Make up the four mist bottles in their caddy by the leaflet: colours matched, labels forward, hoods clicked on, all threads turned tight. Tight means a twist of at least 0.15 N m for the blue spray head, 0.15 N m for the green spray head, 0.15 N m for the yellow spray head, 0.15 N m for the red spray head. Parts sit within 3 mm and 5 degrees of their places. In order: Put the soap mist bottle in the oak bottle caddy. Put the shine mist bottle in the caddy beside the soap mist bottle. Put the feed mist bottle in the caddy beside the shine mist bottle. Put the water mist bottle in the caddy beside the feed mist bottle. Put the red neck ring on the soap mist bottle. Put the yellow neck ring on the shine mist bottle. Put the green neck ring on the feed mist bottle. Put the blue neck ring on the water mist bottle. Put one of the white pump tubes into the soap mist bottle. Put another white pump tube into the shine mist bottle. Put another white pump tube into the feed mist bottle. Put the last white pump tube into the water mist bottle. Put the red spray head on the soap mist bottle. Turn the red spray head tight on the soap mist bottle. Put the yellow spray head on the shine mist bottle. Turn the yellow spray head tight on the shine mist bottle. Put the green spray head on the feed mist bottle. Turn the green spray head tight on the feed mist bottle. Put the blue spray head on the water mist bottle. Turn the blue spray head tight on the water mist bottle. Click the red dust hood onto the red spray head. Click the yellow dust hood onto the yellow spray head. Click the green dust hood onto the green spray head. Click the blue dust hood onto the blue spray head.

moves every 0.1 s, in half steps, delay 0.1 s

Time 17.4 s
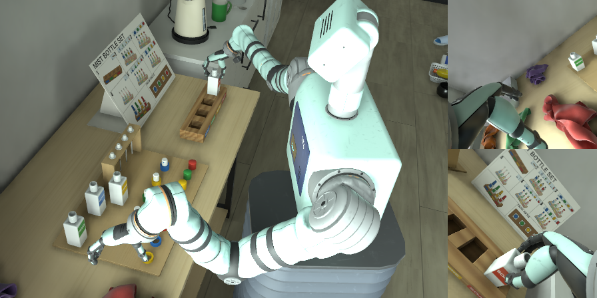C541 R509746645500600500404500526045t514510605i520567606m506567605e563705576 L463704397500600500600500503080t513510603i518411604m503411605e522720408

R473444441t499497500m500505500
R457460408e516546467
R448474391e509550459
R446480384e505542461
R445484381e500536464
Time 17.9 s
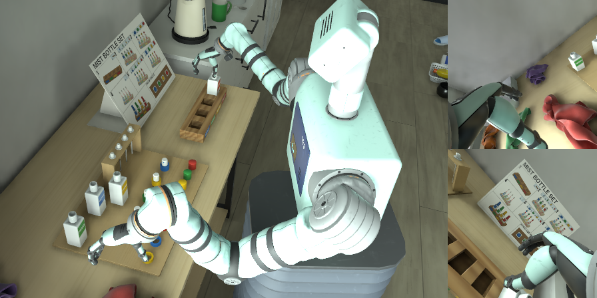C541 R497736621500600501404500527052t513507605i520571606m506571605e567716567 L462704397500600500600500503080t513510603i518411604m503411605e522720408

R444488383e493532467
R444490383e485530468
R444490380e477526467
R444492380e472524468
R443492382e464522465
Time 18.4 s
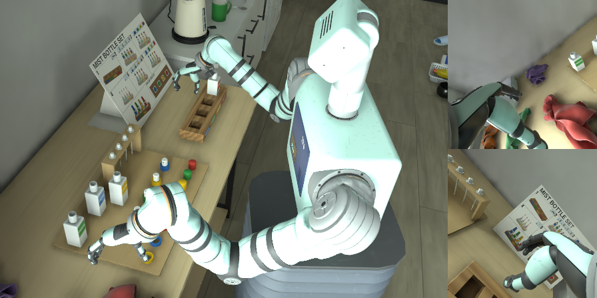C541 R482734589500600500404500527052t513507605i520571606m506571605e563724558 L463704397500600500600500503080t513510603i518411604m503411605e522720408

R443494382e458520462
R444494383e454518459
R445496381e449518455
R445498381e445516450
R444498383
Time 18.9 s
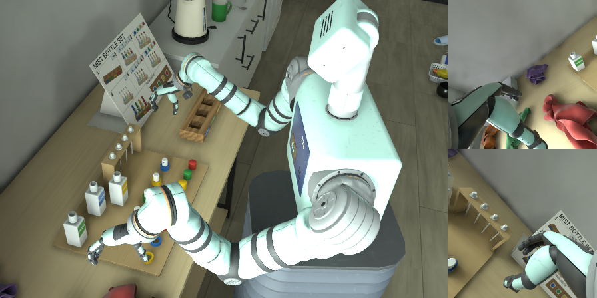C541 R466734557500600500404500527052t513507605i520571606m506571605e550729545 L463704397500600500600500503080t513510603i518411604m503411605e522720408

R446498384
R447502383
R446504384500500500500
R446504384
R447506385e451490449
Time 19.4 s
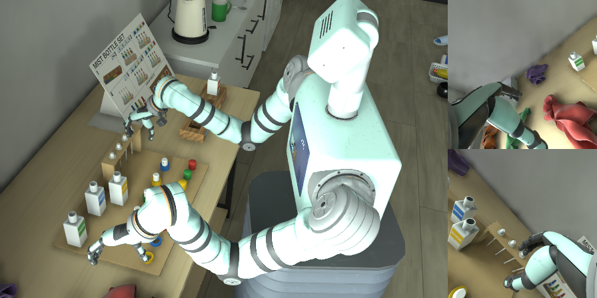C541 R451736525501600500404501527052t513507605i520571606m506571605e535730529 L463704396500600500600500503080t513510603i518411604m503411605e522720408

R449512389e453482473
R455518402e457482477
R469522433e474488482
R482522461e486492499
R494514482e494494508
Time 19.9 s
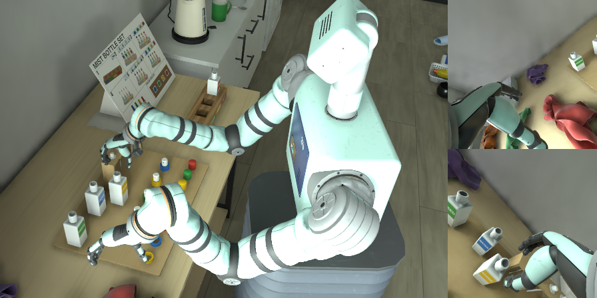C541 R440741502501600501404501527052t513507605i520571606m506571605e525726523 L462704396500600500600500503080t513510603i518411604m503411605e522720409

R501504496499500502500
hold
hold
hold
hold
hold
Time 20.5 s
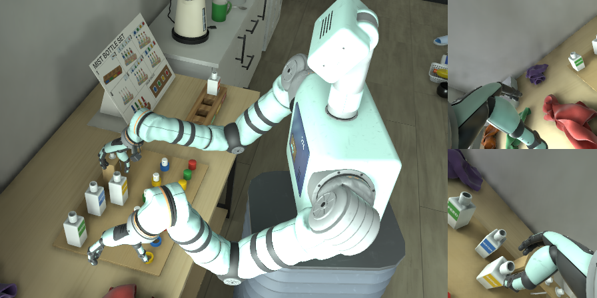C541 R440742502500600500404500527052t513507605i520571606m506571605e526726523 L463704396500600500600500503080t513510603i518411604m503411605e522720408

R503496502
hold
hold
hold
R501516498
R501534498
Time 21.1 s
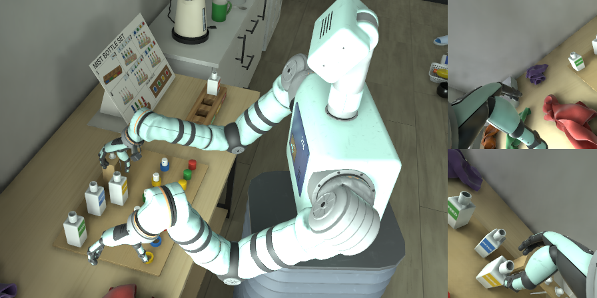C541 R440744502500600500404500527052t513507605i520571606m506571605e526726524 L463704396500600500600500503080t513510603i518411604m503411605e522720408

R503546500
R503552500
R503546500
R503532500
R503516500
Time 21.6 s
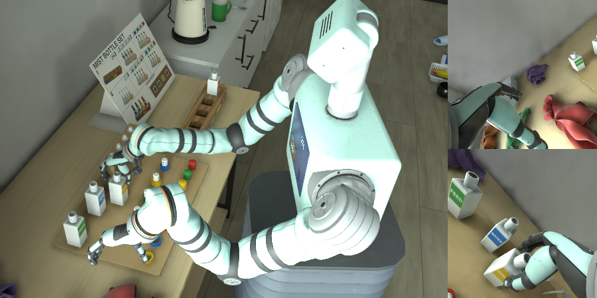C541 R440757502500600500404500527052t513507605i520571606m506571605e529727525 L463704396500600500600500503080t513510603i518411604m503411605e522720408

hold
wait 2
Rt500505500i500496500m500495500
hold
Rt500505500m500495500
Rt500505500i500495500m500495500
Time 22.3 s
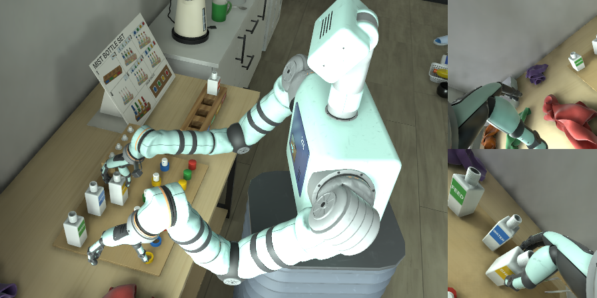C541 R440757502500600500404500527045t513510605i520568606m506567605e529728526 L463704396500600500600500503080t513510603i518411604m503411605e522720408

Rt500504500i500495500m500495500
Rt500504500i500495500m500495500
Rt500499500i500494500m500500499
Rt500506499i500497499m500498499
Rt501513498i499495499m500495499
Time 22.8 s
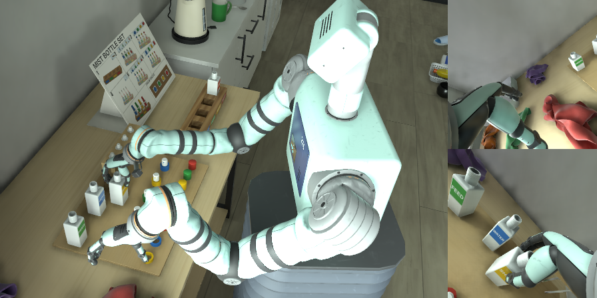C541 R440757502500600500404500527040t513511605i520563606m506564605e529728526 L463704396500600500600500503080t513510603i518411604m503411605e522720408

Rt501519496i499494498m500492498
R503484500t501517497i499493499
R503460500t501517497i499491499m499491498
R512438507e494496501
R532424520e507502508
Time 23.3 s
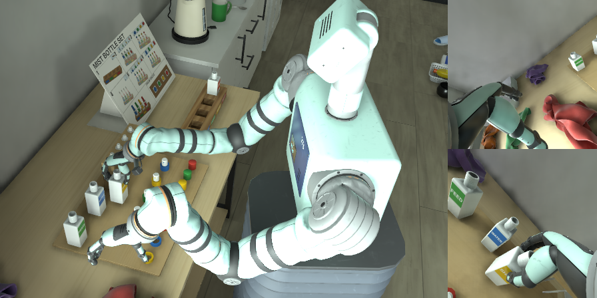C541 R440752502500600500404500527037t513514604i520564606m505564605e529727525 L462704396500600500600500503080t513510603i518411604m503411605e522720408

R555426543
R574440568
R582456584
R581470594
R579480597
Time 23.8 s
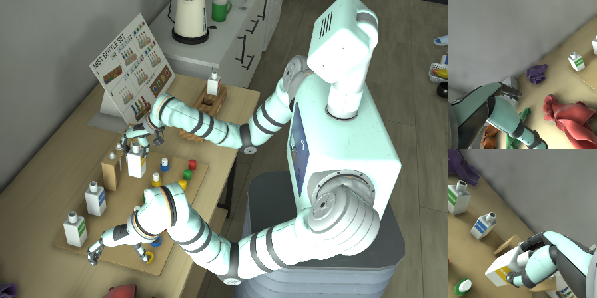C541 R457736519499600499404499527037t513514604i520563606m505563605e542732533 L463704396500600500600500503080t513510603i518411604m503411605e522720408

R576484600e568502556
R572488602
R570492605
R568494609
R565496609
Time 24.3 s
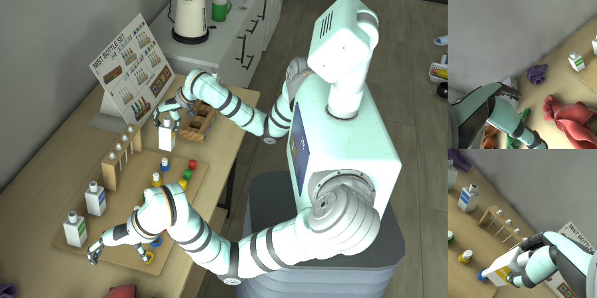C541 R477733547500600500404500527037t513514604i520563606m505563605e562730548 L463704397500600500600500502080t513510603i518411604m503411605e522720408

R562500609
R558502611e559480531
R553504610e548482523
R551506613e538480522
R548506614e528480522
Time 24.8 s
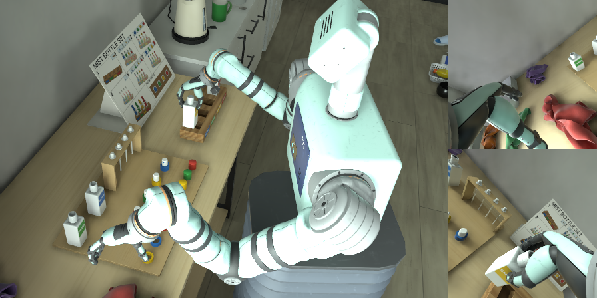C541 R492735578500600499404500526037t513514604i520563606m505563605e578724557 L463704397500600500600500503080t513510603i518411604m503411605e522720408

R545510614e517480524
R540512615e504480524
R536516617e492478527
R529520612e481478528
R522526606e469478529
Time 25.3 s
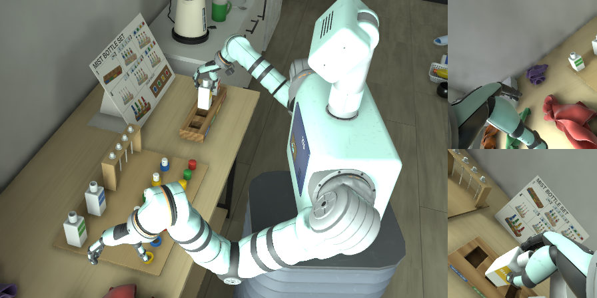C541 R503739611500600499404500526037t513514604i520563606m505563605e578718564 L463704397500600500600500503080t513510603i518411604m503411605e522720408

R512530583e467482523
R503530548e471492511
R501522521
hold
R500498497
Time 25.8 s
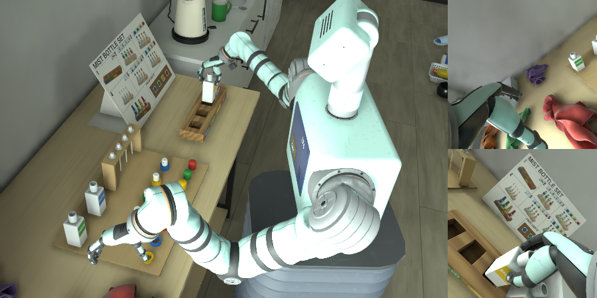C541 R505747628500600499404500527037t513514604i520563606m505563605e572715568 L462704397500600500600500503080t513510603i518411604m503411605e522720408

hold
hold
hold
hold
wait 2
R501500496500498500500
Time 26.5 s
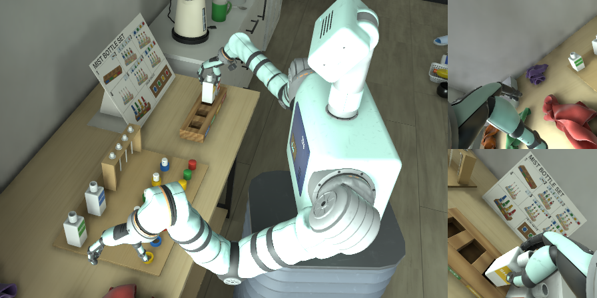C541 R505747627500600500404500527037t513514604i520563606m505563605e572715567 L463704397500600500600500503080t513510603i518411604m503411605e522720408

R500506497t500517497m500491497
R500510500
R501514498
R502518497
R502520497
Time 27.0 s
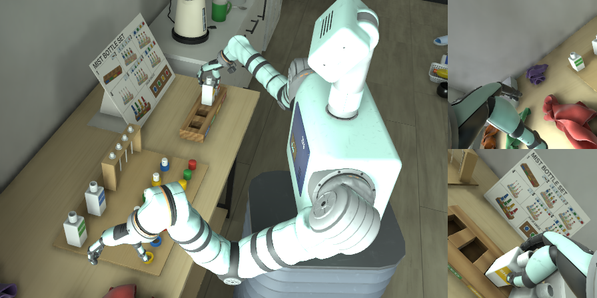C541 R504751627500600500403500526037t512514604i520563606m505563605e571716567 L463704397500600500600500503080t513510603i518411604m503411605e522720408

R502518497
R501514498
R501510498
R501504498
hold
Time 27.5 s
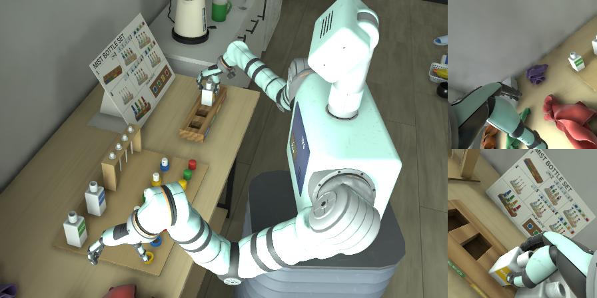C541 R504756627500600500403500526037t512514604i520563606m505563605e570717566 L463704397500600500600500503080t513510603i518411604m503411605e522720408

R502496497
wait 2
Rt501513498i500494499m500493498
R501494498t500504500i500498500m500498500
R501492498t500499500i500501500m500501500
R501488498t500499500i500502500m500501500
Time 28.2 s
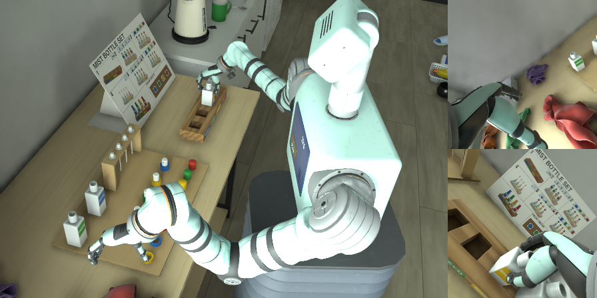C541 R504755627500600500403500526039t512512605i520564606m505564605e570717566 L463704397500600500600500503080t513510603i518411604m503411605e522720408

R504470498t500499500i500502500m500502500
R502450497t500498500i500503500m500502500
R497436490t500495500i500506500m500506500
R490432474t500495500i500507500m500506500e505492506
R473446443t501497500i500505500
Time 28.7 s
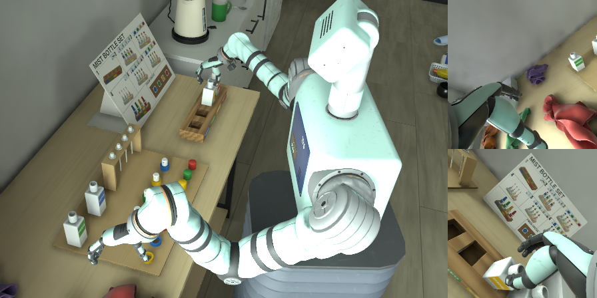C541 R503743625500600500403500526049t512508605i520570606m505569605e572715568 L463704397500600500600500503080t513510603i518411604m503411605e522720408

R455462412
R446474394
R443480387e484526475
R442484386e475526473
R440488385e468522475
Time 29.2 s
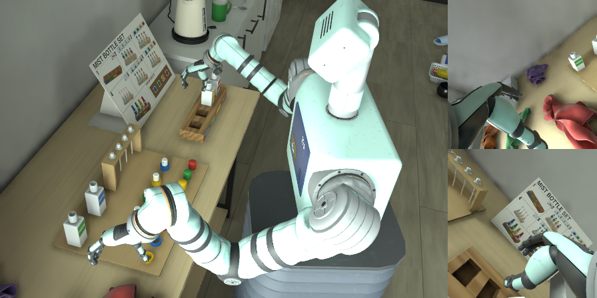C541 R488736597500600501404500526052t513507605i520572606m505571605e570721562 L463704396500600500600500503080t513510603i518411604m503411605e522720408

R440488385e463520473
R441490383e454520472
R441490383e448520469
R440492385e441518464
R442492386e438516459
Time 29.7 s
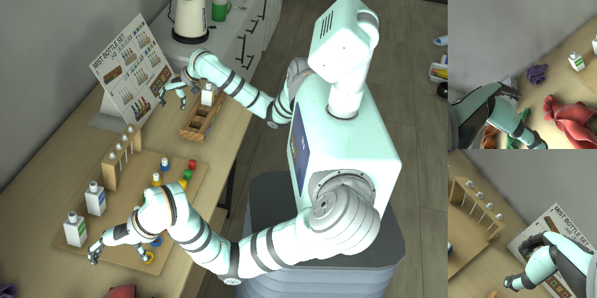C541 R472734566500600500404500526052t513507605i520572606m505571605e557726553 L463704397500600500600500503080t513510603i518411604m503411605e522720408

R442492386e436514452
R442494386
R442494386
R443496384
R443496384
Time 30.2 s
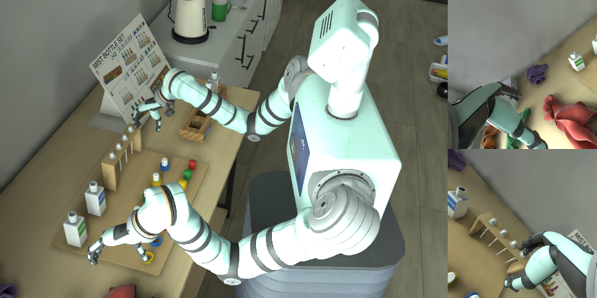C541 R455734534501600500404501526052t513507605i520572606m505571605e539728539 L463704397500600500600500503080t513510603i518411604m503411605e522720408

R442498386
R443498387
R443500387
R442500386e438468462
R442502386e433458476
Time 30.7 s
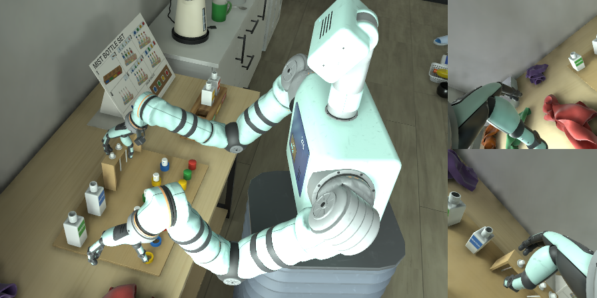C541 R438734502501600500403501526052t513507605i520572606m505571605e522724522 L463704396500600500600500503080t513510603i518411604m503411605e522720408

R443504387e430448473
R443506387499500502500e429438467
R444508390e431428461
R446514397e439430445
R452516409
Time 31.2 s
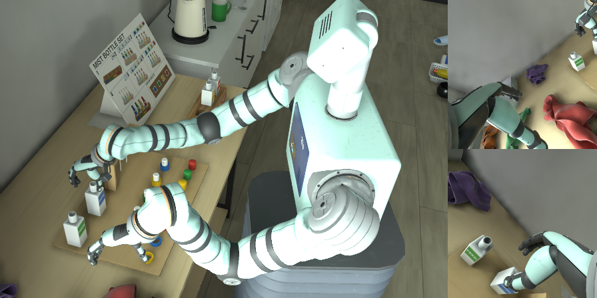C541 R422738472501600501404500526052t513507605i520572606m505571605e503706510 L462704396500600500600500503080t513510603i518411604m503411605e522720408

R465520435
R480520461
R494512485
R501504498
hold
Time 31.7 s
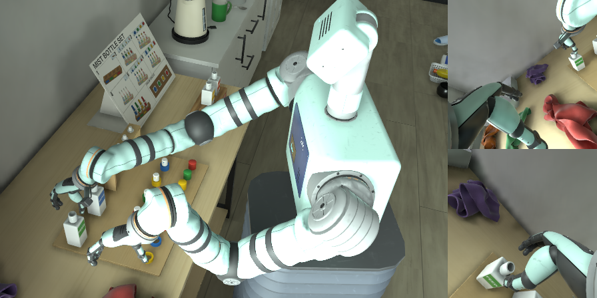C541 R417742461500600500403500526052t513507605i520572606m505571605e499699500 L463704396500600500600500503080t513510603i518411604m503411605e522720409

hold
hold
hold
R503496502
R505496504
hold
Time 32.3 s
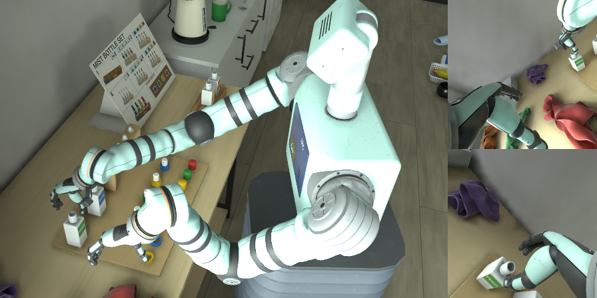C541 R417742461500600500403500526052t513507605i520572606m505571605e500700501 L462704396500600500600500503080t513510603i518411604m503411605e522720409

hold
hold
R503514502
R503534502500502500500
R502548501
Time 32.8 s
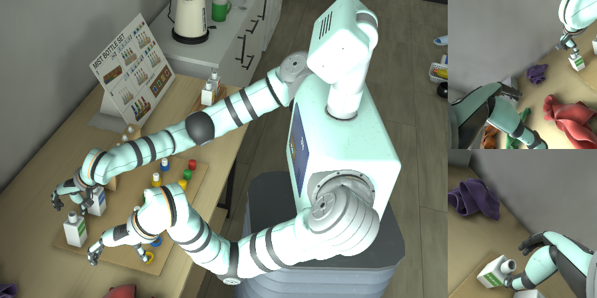C541 R417746462500600500404500527052t513507605i520572606m505571605e500700500 L463704396500600500600500503080t513510603i518411604m503411605e522720409

R502550501
R503544500
R504532501
R504514501
hold
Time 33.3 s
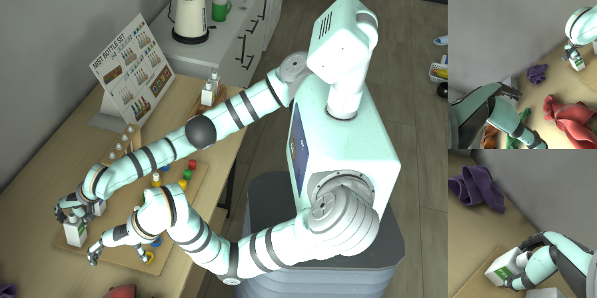C541 R417757462500600500404500527052t513507605i520572606m505571605e501700497 L462704396500600500600500503080t513510603i518411604m503411605e522720409

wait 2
Rt500503500m500497500
Rt500505500i500497500m500495500
Rt500505500m500495500
Rt500505500m500495500
Rt500504500i500497500m500495500
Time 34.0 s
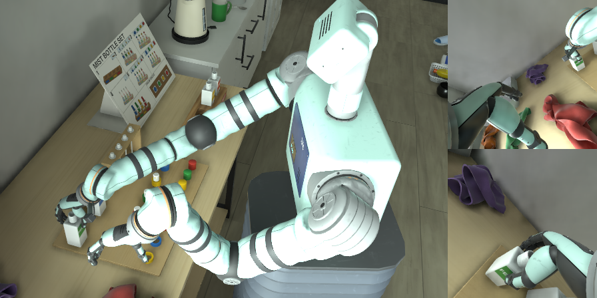C541 R417757462500600500404500527044t513512605i520569606m505566605e501700497 L463704396500600500600500503080t513510603i518411604m503411605e522720409

Rt500504500i500496500m500495500
Rt500499500m500499500
Ri500494500
Ri500494500m500501500
Ri500493500
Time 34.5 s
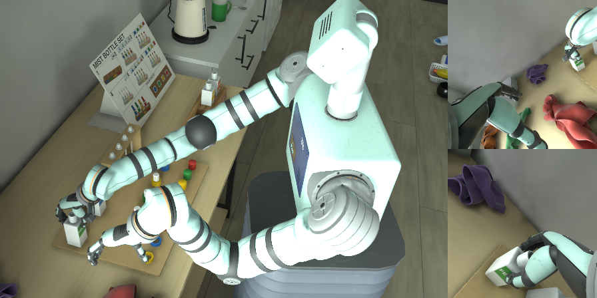C541 R417757462500600500404500527041t513511605i520564606m505565606e501700497 L463704396500600500600500503080t513510603i518411604m503411605e522720409

Rt500504499i500498499m500498499
Rt500512499i499496499m500494499
R503498502t501518497i499494498m500492498
Rt501518497i499492498m500492498
R503492502t501518497i499490498m500492498
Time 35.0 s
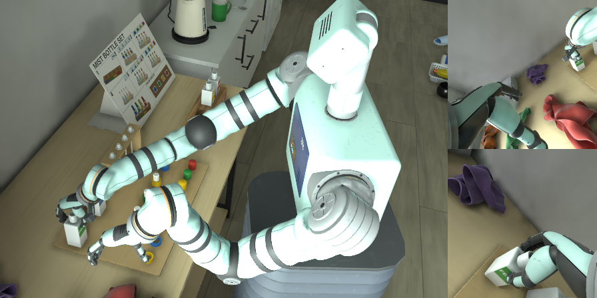C541 R417757462500600500404500527037t513513604i520563605m505563605e501700497 L463704396500600500600500503080t513510603i518411604m503411605e522720409

R503472500
R507452501m500491498
R533448510t502517497
R563454524e530554559
R587462545e541560580
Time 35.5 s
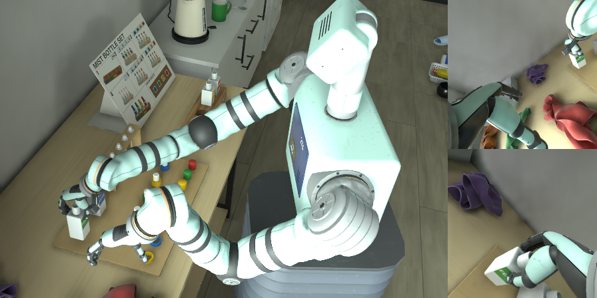C541 R423747464500600500404500527037t513513604i520562605m506562605e504708506 L462704396500600500600500503080t513510603i518411604m503411605e522720409

R603472563e556564584
R606478575e574568571
R601482582e580560560
R598486586e580548563
R592490590
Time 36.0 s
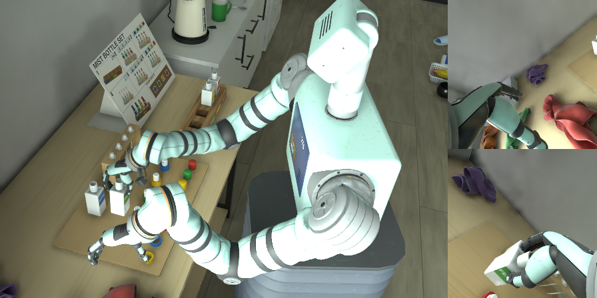C541 R451741484499600499404499527037t513513605i520562605m506562605e524724527 L463704396500600500600500503080t513510603i518411604m503411605e522720409

R589490595
R585490599
R582492602e585504579
R578494604
R573494608
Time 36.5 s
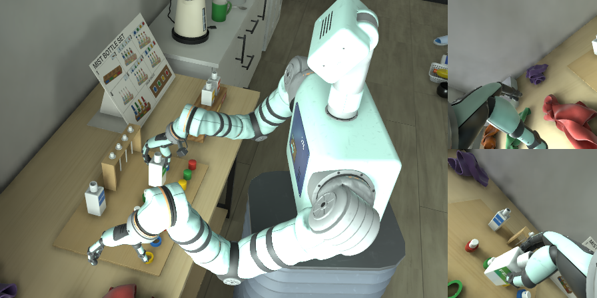C541 R473739512499600500404499527037t513513605i520562605m506562605e549728547 L463704396500600500600500502080t513510603i518411604m503411605e522720409

R568496611
R565496612
R561496614
R554496616
R550498618
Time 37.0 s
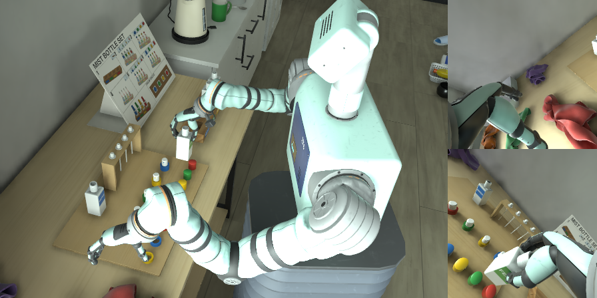C541 R490739544500600500404500527037t513513605i520562605m506562605e577715567 L463704397500600500600500502080t513510603i518411604m503411605e522720408

R546500617
R542500619
R535502621
R528502623e538468507
R524506625e521478506
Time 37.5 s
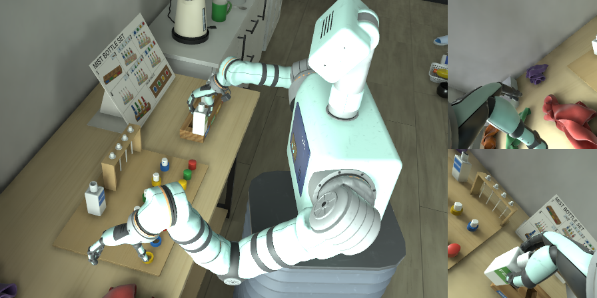C541 R500740578500600499404500527037t513513605i520562605m506562605e595701573 L463704397500600500600500503080t513510603i518411604m503411605e522720408

R518508623e503482510
R506512619e482490514
R497518604
R492522572
R490522538
